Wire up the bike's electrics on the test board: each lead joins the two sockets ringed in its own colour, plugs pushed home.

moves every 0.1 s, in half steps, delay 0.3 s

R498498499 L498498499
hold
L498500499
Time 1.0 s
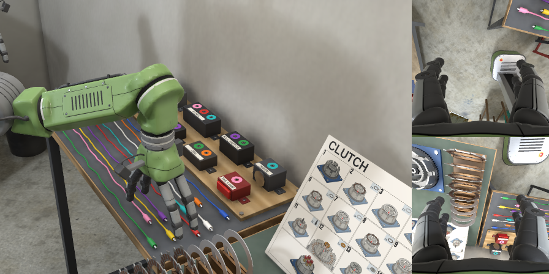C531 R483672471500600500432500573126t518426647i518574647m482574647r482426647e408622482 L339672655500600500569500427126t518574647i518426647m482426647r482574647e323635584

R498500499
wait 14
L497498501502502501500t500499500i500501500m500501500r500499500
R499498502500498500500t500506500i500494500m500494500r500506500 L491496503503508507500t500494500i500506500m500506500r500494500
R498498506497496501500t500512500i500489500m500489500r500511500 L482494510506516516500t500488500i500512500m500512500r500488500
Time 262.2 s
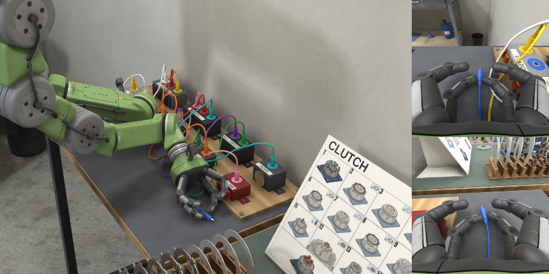C531 R506716529546540421414500450036t518474631i518526630m482519648r482498641e432659524 L429716654454541579587500550036t518526631i518474630m482489644r482511644e388660592

hold
R498496499
R498494499
hold
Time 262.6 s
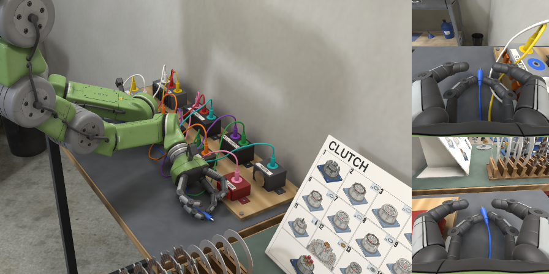C531 R506716529546540421414500450036t518474631i518526630m482520649r482499640e432659524 L429716654454541579587500550036t518526631i518474630m482489644r482511644e388660592

hold
hold
hold
hold
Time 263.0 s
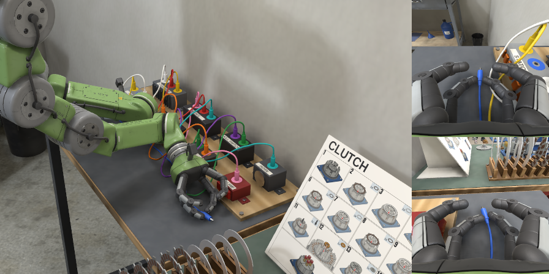C531 R506715529546540421414500450036t518474631i518526630m482521649r482501639e432659524 L429716654454541579587500550036t518526631i518474630m482489644r482511644e388660592

hold
R499498502
hold
hold
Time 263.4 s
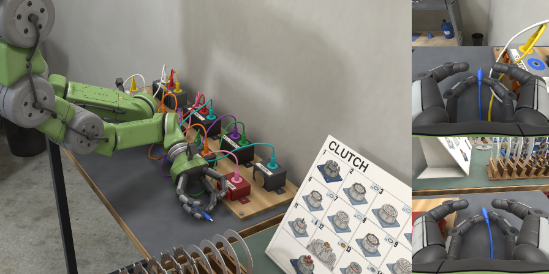C531 R506715529546540421414500450036t518474631i518526630m482521649r482501639e432659524 L429716654454541579587500550036t518526631i518474630m482489644r482511644e388660592

hold
Rm500493496r500483507
Rr500482508
Rr500482507
Rm500497499r500483504
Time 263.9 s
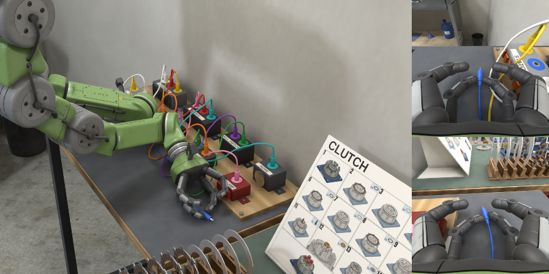C531 R506715529546540421414500450036t518474631i518526630m482521649r482501639e432659524 L429716654454541579587500550036t518526631i518474630m482489644r482511644e388660592

Rr500495501
Rr500501499
hold
Rr500504499
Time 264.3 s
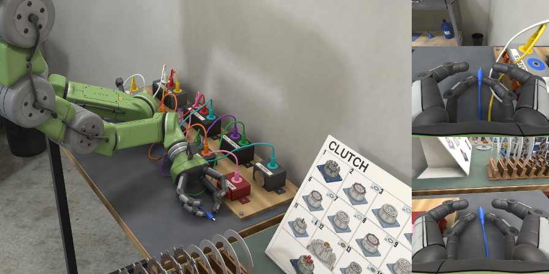C531 R506715529546540421414500450036t518474631i518526630m482515645r482482647e432659524 L429716654454541579587500550036t518526631i518474630m482489644r482511644e388660592

hold
hold
R496500500500492500500
R493500500500484500500
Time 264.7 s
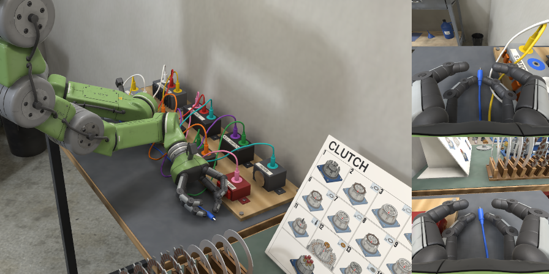C531 R506715529546540421414500450036t518474631i518526630m482514645r482483646e432659524 L429716654454541579587500550036t518526631i518474630m482489644r482511644e388660592

R496502500
R498504499
hold
hold
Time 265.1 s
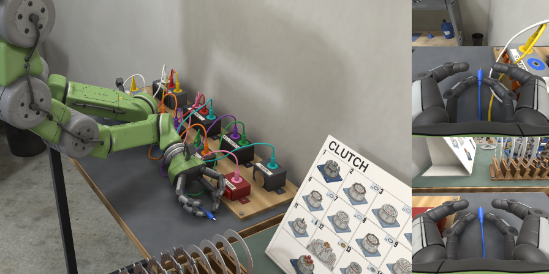C531 R506715529551540424417500444036t518474631i518526630m482514645r482484646e429660521 L429716654454541579587500550036t518526631i518474630m482489644r482511644e388660592

hold
hold
Rm500483492r500517493
Rm500484493
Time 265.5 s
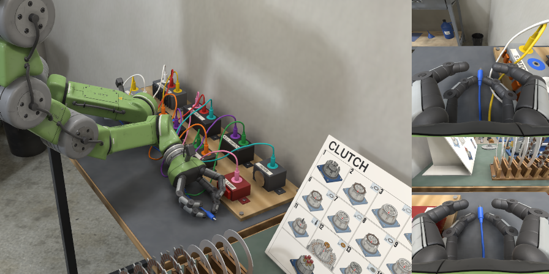C531 R506716529551540424417500444036t518474631i518526630m482514645r482484646e429660521 L429716654454541579587501550036t518526631i518474630m482489644r482511644e388660592

Rm500484493r500517493
Rm500483492r500518492
Rm500483491
hold
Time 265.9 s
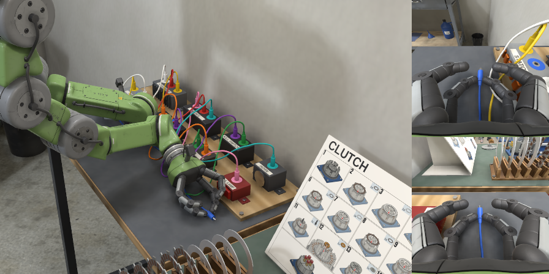C531 R506716529551540424417500444036t518474631i518526630m482510644r482488645e429660521 L429716654454541579587500550036t518526631i518474630m482489644r482511644e388660592

hold
hold
hold
R494494498502500501500 L494494498
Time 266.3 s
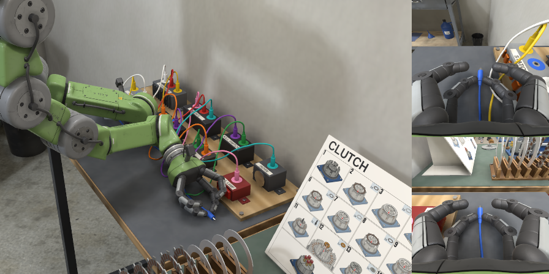C531 R506716529551540424417500444036t518474631i518526630m482509643r482488645e429660521 L429716654454541579587500550036t518526631i518474630m482489644r482511644e388660592

R489488495 L489488495498500499500
R479482489503500502500 L478482486497500498500
R468480480503500502500e486498484 L466480476497500498500e453510489
R456482472503500502500e465498459 L451482469
R447486468e458504450 L443488466498500499500
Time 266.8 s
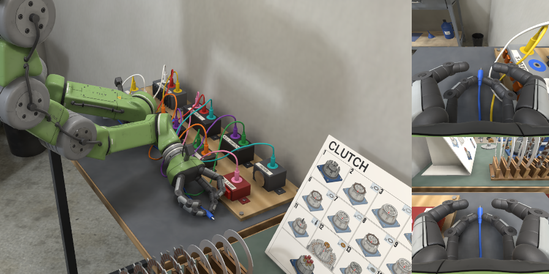C531 R505715529551541425417500444036t518474631i518526630m482509643r482488645e428660520 L428715654455541579587501550036t518526631i518474630m482489645r482511644e386661592

R443490466503500502500 L443490464497500498500
R445488467505500503500 L444488462495498497500
R451478476508500505500 L454480464490498496500
R459470486514502509500 L464470468485498493500
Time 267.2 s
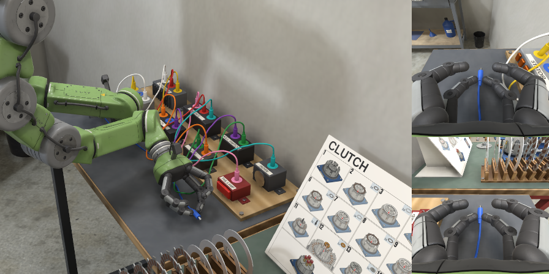C531 R496711523551544426418500443036t518474631i518526630m482509643r482488645e420660511 L419712647456544578587500549036t518526631i518474630m482489645r482511644e373662589

R472470492512502510500 L477470476484498492500
R483476496511502509500 L488474485487500494500e475496498
R493486500507500504500 L497486493493500496500
R497494501502500501500
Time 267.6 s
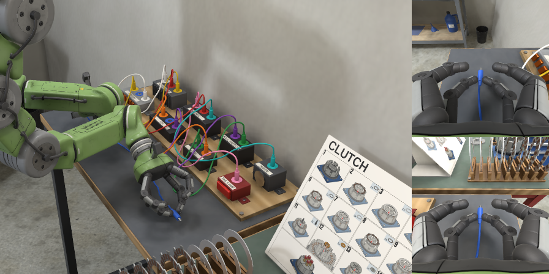C531 R485707518549552430418500443036t518474631i518526630m482509643r482488645e413658500 L409708639458551574587500549036t518526631i518474630m482489645r482511644e360660588

hold
hold
L498498499
hold
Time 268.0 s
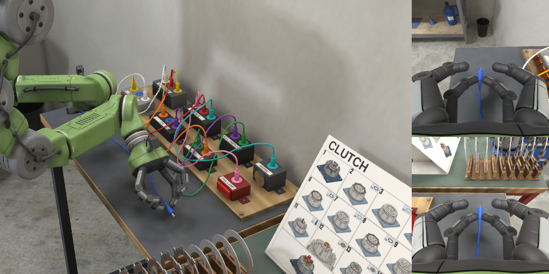C531 R483704518547557433418500443036t518474631i518526630m482509643r482488645e411656497 L408704637460558571587500549036t518526631i518474630m482489645r482511644e357659587

R496502495 L492500497
R489504488 L484504495
R478506479 L472506492
R470508469 L458508488
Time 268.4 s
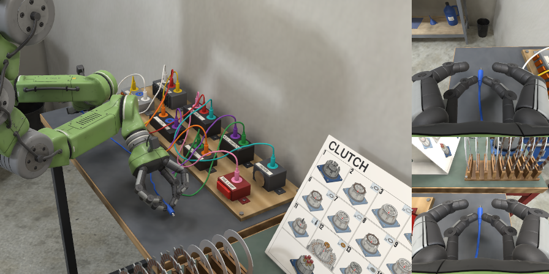C531 R483704518546557432418500443036t518474631i518526630m482509643r482488645e411656497 L408704637459557571587500549036t518526631i518474630m482489645r482511644e357659587

R469508466 L456510487
R476506475 L467508489
R485504486 L481504493
hold
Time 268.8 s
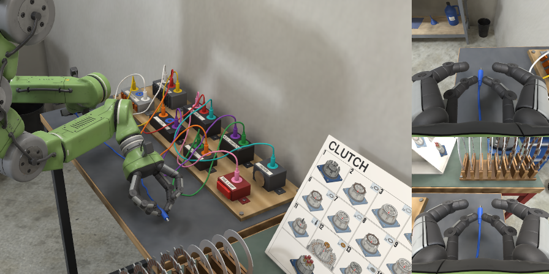C531 R479706514546557433418500443036t518474631i518526630m482509643r482488645e408656493 L402706635460557571587500549036t518526631i518474630m482489645r482511644e351659587

L499500502
hold
hold
R498494511504502500500 L505494503498496496500
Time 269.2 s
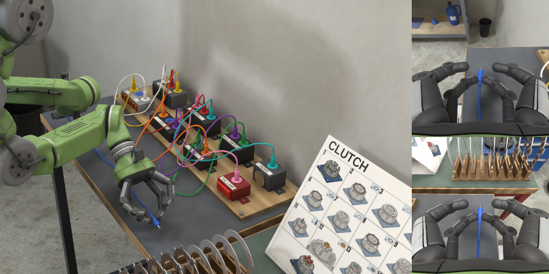C531 R475707510547557433418500443036t518474631i518526630m482509643r482488645e406655489 L397707634460557571587500549036t518526631i518474630m482489645r482511644e347658587

R497490527509504501500 L511488509494494491500
R499482549515510502500 L521480518489488484500
R501474574526516504500 L531472529484482476500
R501470595536520506500 L540470535480478468500
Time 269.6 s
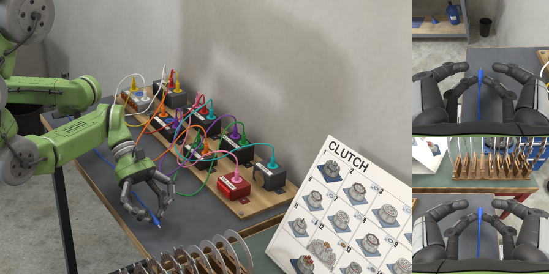C531 R475706511546558433417501444036t518474631i518526630m482509643r482488645e406655489 L398706634459558570586500550036t518526631i518474630m482489645r482511644e347658587

R500468609543522506500 L542470538478476464500
R497470617546524506500 L545472541476476463500
R496472618546526506500 L546474539475476461500
R496474618548526507500 L546474539475474461500
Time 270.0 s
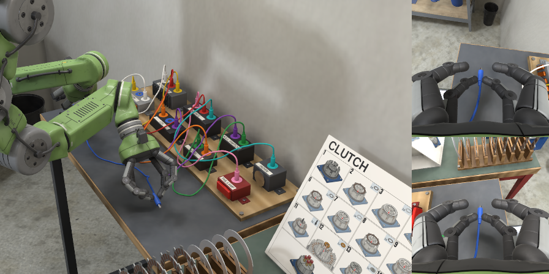C531 R475702527537571441412508454036t518474631i518526630m482509643r482488645e412653498 L404702639463573558579492561036t518526631i518474630m482489645r482511644e353657585

R496476618548526507500 L546476539477474462500
R497480621548526507500 L546480539477474462500
R496484623551526506500 L546484539477474462500
R493488623551526506500 L549486538477474462500
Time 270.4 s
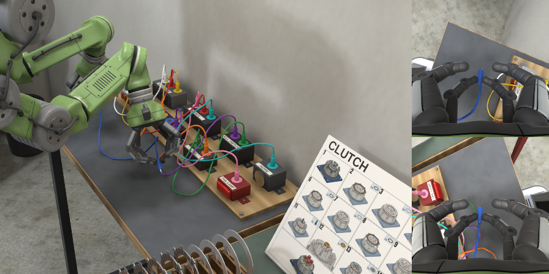C531 R474696553525589463404516476036t518474631i518526630m482509643r482488645e419648511 L415697648477591536561485577036t518526631i518474630m482489645r482511644e363655588

R494490622549524505500 L547486537477476462500
R498494619549524505500 L549490536475476461500
R502498617546524506500 L549496536475474461500
R504508609543522506500 L547506534478476464500
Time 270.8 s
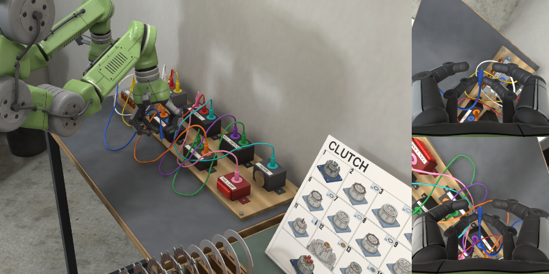C531 R473693581516599493401516501036t518474631i518526630m482509643r482488645e425645520 L426694656499599516540485591036t518526631i518474630m482489645r482511644e372652596

R507518597540520504500 L545516531481478467500
R507528571532516501500 L535526523484482473500
R506534546522510500500 L525532513488488481500
R502532523513506499500 L511530505495494490500
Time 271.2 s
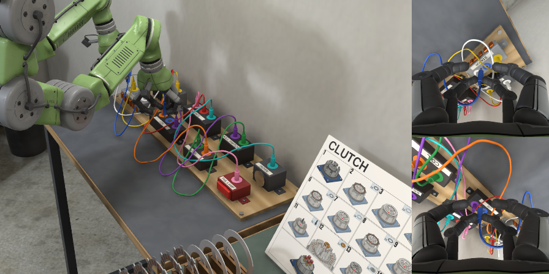C531 R473693608512597523403507523036t518474631i518526630m482509643r482488645e428647527 L438693664526597500519495598036t518526631i518474630m482489645r482511644e376651605

R501524506 L503524499
R501514498503500499500 L500514496
hold
hold
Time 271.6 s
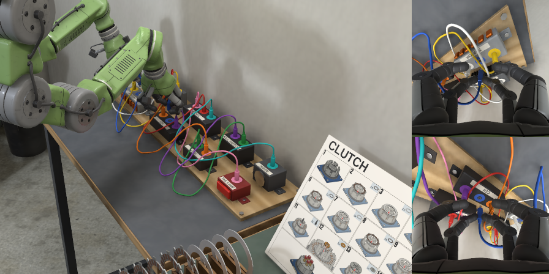C531 R474699621514592537405501532036t518474631i518526630m482509643r482488645e429650530 L444699669540591494509502600036t518526631i518474630m482489645r482511644e376652608

hold
hold
hold
hold
